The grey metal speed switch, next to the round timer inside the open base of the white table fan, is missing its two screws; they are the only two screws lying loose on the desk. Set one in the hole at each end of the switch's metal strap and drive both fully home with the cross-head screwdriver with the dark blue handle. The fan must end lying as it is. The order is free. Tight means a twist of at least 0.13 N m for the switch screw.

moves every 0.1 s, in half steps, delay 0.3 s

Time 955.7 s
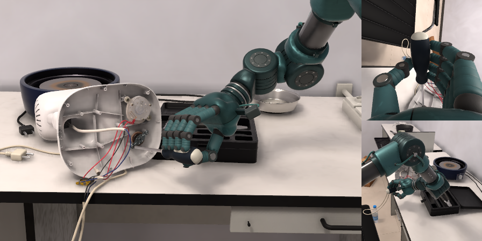C519 R502600504436548440448416488024t500477645i535519646m512520646r488518646l465516647

R498500499
hold
R501500498
R501500496
R502498494
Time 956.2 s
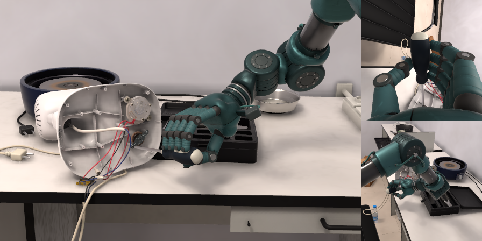C519 R501600504436548440448415489024t500477645i535519646m512520646r488518646l465516647

R502498492
R504498493
R504498495
hold
hold
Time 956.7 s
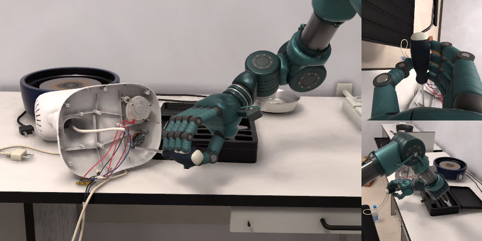C519 R502599503435547440448415489024t500477645i535519646m512520646r488518646l465516647

hold
R504498495504498493500
R507496490510496486500
R509492484516494480500
R509492482517492476500
R509490482518492474500
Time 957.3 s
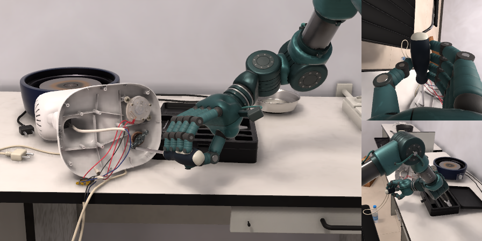C519 R503599501438552441444418486024t500477645i535519646m512520646r488518646l465516647

R512490480520492472500
R512490480520492472500
R512490480520492472500
R510492480520492474500
R509492482517492476500
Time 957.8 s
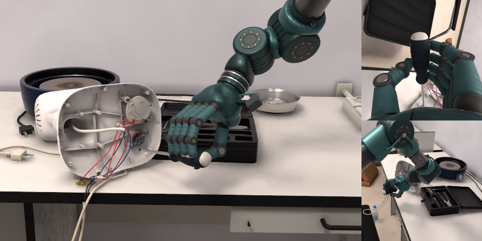C519 R506597497457573448429436469024t500477645i535519646m512520646r488518646l465516647

R508494486514494479500
R505494489511496484500
R504496493507496491500l500488495
hold
hold
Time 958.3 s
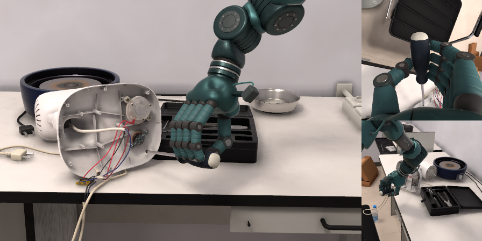C519 R509596493475587457421456458024t500477645i535519646m512520646r488518646l465516647

hold
R508510517512486503500
R517522536523468506500
R529528554533450507500
R536530564540438505500
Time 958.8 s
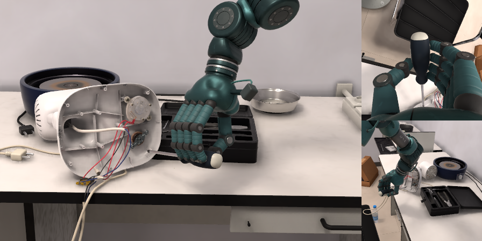C519 R509596493477588458421458455024t500477645i535519646m512520646r488518646l465516647

R544524572541430501500
R548518575542426497500
R549510572538426492500
R546504565535430487500
R537500554527442487500
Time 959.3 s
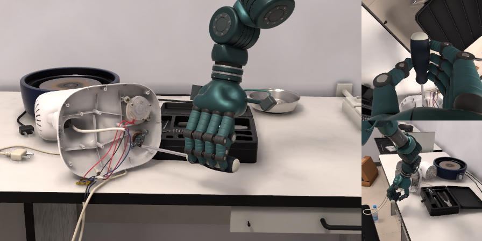C519 R518603509489597478458476413024t500477645i535519646m512519646r488518646l465516647

R523500537518456488500
R499512518510474493500
R478526504
R468532497
R464532496
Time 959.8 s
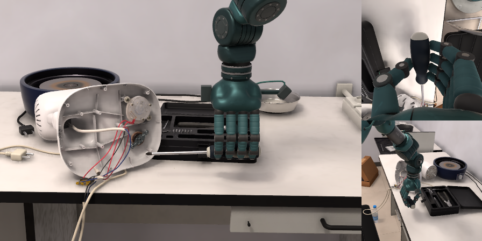C519 R527605523504600500508499400024t500477645i535519646m512519646r488518646l465516647

R466530497
R471530498
R482524499
R492520500
R500516500
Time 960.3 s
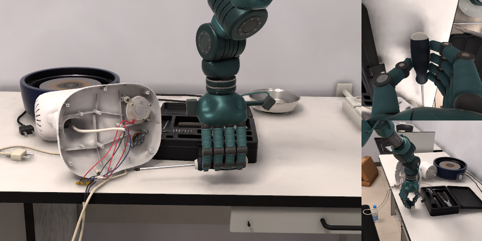C519 R520613522505600500509500400024t500477645i535519646m512519646r488518646l465516647

R500516500
R500510500
hold
hold
hold
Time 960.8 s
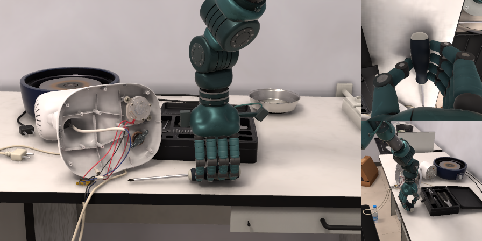C519 R518618522505600500508500400024t500477645i535519646m512519646r488518646l465516647

R500502500
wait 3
Rt500514496i500493498m500493498r500495499l500494498
Rt500499500i500499500m500499500r500499500l500499500
Ri500501500m500501500r500501500l500501500
hold
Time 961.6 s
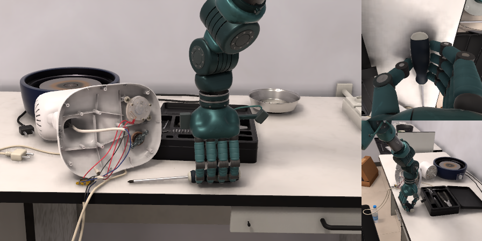C519 R518618522504600500508500400024t500476645i535519646m512520646r488518646l465516646

Rt500501500i500501500m500501500r500501500l500501500
Rt500500499i500501500m500501500r500502500l500501500
Rt500496499i500505500m500505500r500505500l500506500
Rt500492499i500509500m500509500r500509500l500512500
Rt500489499i500511500m500512500r500512500l500514500
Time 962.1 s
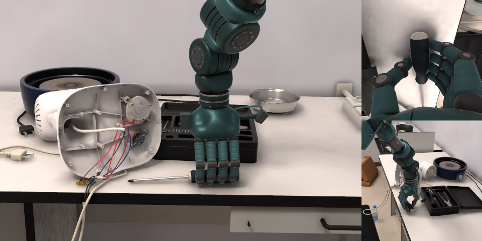C519 R518618522504600500508500400028t500474645i535520647m512521646r488520647l465518647

Rt500493500m500508501
Ri500505500
Rm500501500
hold
hold
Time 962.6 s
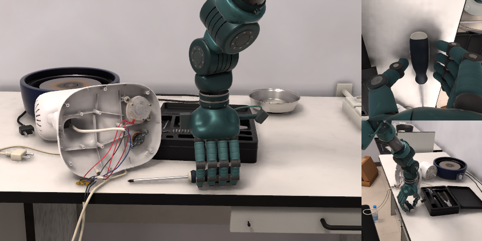C519 R518618522505600500508500400049t500465644i535532647m512533647r488532647l465533647

R500484500
R500468500
R500460500
R500458500
R504452501
R508444500
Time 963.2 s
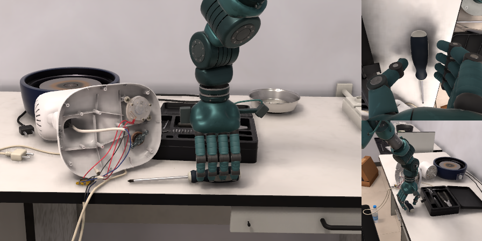C519 R518612522504600501508500400050t500465645i535533647m512533646r488533647l465533647

R516436500
R520428502
R522424504
R520426502
R518438501
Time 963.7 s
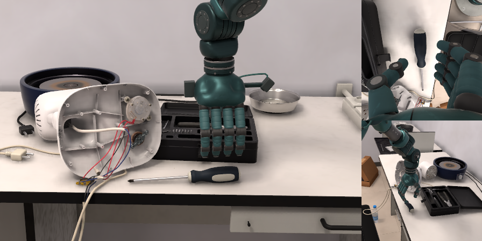C519 R521596522504600501508500400050t500465645i535533647m512533646r488533647l465533647

R514450502
R508474502
hold
R500500500
hold
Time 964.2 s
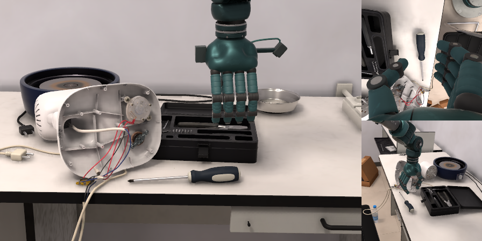C519 R525583523504600501508500400050t500465645i535533647m512533646r488533647l465533647

hold
hold
hold
hold
hold
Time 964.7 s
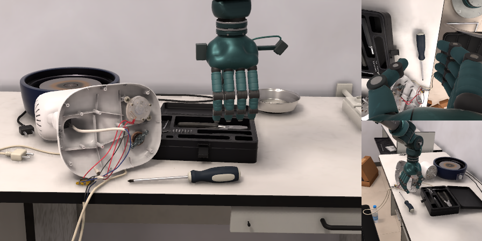C519 R525583523505600500508500400050t500465645i535533647m512533646r488533647l465533647

hold
hold
hold
hold
hold
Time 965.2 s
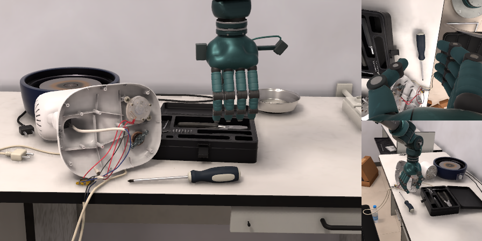C519 R525583523505600500508500400050t500465645i535533647m512533646r488533647l465533647

done
